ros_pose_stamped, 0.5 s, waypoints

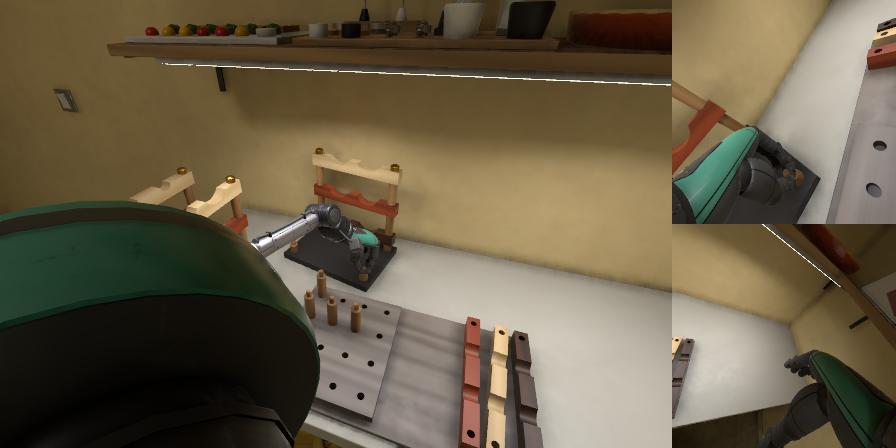R 465 -91 423, 0 0 -100, 100 0 0, 96, tips 15 -12 123, 21 106 124, 4 106 125, -13 107 122, -28 104 102. L 476 563 59, 3 0 -100, -100 6 -3, 3, tips 16 -34 124, 24 -51 125, 6 -53 125, -10 -43 56, -22 -41 51. Base. Head 56 33. Camera 59 75 615, 47 69 -55, 82 -57 -1
right_pose: {position: {x: 0.4653, y: -0.0910, z: 0.4226}, orientation: {x: -0.707, y: -0.707, z: 0.001, w: 0.001}}
right_gripper: {position: 0.0960}
right_thumb: {thumb_x: 0.0149, thumb_y: -0.0120, thumb_z: 0.1231}
right_index: {index_x: 0.0211, index_y: 0.1056, index_z: 0.1242}
right_middle: {middle_x: 0.0039, middle_y: 0.1063, middle_z: 0.1253}
right_ring: {ring_x: -0.0125, ring_y: 0.1067, ring_z: 0.1216}
right_little: {little_x: -0.0281, little_y: 0.1044, little_z: 0.1022}
left_pose: {position: {x: 0.4763, y: 0.5628, z: 0.0586}, orientation: {x: -0.687, y: 0.727, z: -0.011, w: 0.012}}
left_gripper: {position: 0.0028}
left_thumb: {thumb_x: 0.0157, thumb_y: -0.0343, thumb_z: 0.1240}
left_index: {index_x: 0.0236, index_y: -0.0513, index_z: 0.1252}
left_middle: {middle_x: 0.0063, middle_y: -0.0529, middle_z: 0.1252}
left_ring: {ring_x: -0.0101, ring_y: -0.0426, ring_z: 0.0563}
left_little: {little_x: -0.0223, little_y: -0.0415, little_z: 0.0512}
base: {forward: 0.0000, left: 0.0000, turn_left: 0.000}
head: {pan: 0.969, tilt: 0.570}

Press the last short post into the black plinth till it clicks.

right_pose: {position: {x: 0.4641, y: -0.0925, z: 0.4231}, orientation: {x: -0.707, y: -0.707, z: 0.000, w: 0.000}}
left_pose: {position: {x: 0.4774, y: 0.5623, z: 0.0637}, orientation: {x: -0.687, y: 0.726, z: -0.008, w: 0.015}}
left_gripper: {position: 0.0000}
left_thumb: {thumb_x: 0.0169, thumb_y: -0.0489, thumb_z: 0.1195}
left_index: {index_x: 0.0220, index_y: -0.0443, index_z: 0.1223}
left_middle: {middle_x: 0.0055, middle_y: -0.0454, middle_z: 0.1215}
left_ring: {ring_x: -0.0102, ring_y: -0.0428, ring_z: 0.0562}
left_little: {little_x: -0.0217, little_y: -0.0418, little_z: 0.0524}
base: {forward: -0.0004, left: 0.0002, turn_left: 0.000}
